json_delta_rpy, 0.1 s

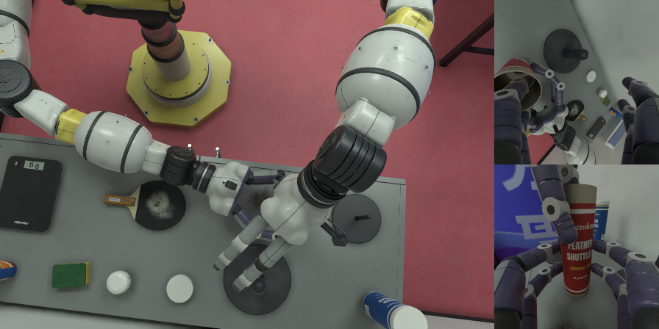R 752 580 109, 29 95 -7, 96 -29 1, 67, tips 29 -46 234, 29 47 234, -29 46 234, -29 -46 234. L 820 503 252, 42 -34 -84, 67 -52 54, 202, tips 29 117 234, 29 -111 237, -29 -117 235, -29 116 235. Camera 811 466 1089, -19 -2 -98, -11 99 0

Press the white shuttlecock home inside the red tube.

{"right": {"position": {"x": -0.1, "y": 0.1, "z": 0.0}, "grip": 0.26, "thumb": {"thumb_x": 0.0, "thumb_y": -1.4, "thumb_z": 0.5}, "index": {"index_x": 0.0, "index_y": 3.3, "index_z": 1.0}, "middle": {"middle_x": 0.0, "middle_y": 2.7, "middle_z": 0.9}, "ring": {"ring_x": 0.0, "ring_y": -2.9, "ring_z": 0.9}}, "left": {"position": {"x": -2.4, "y": 0.5, "z": 19.8}}}
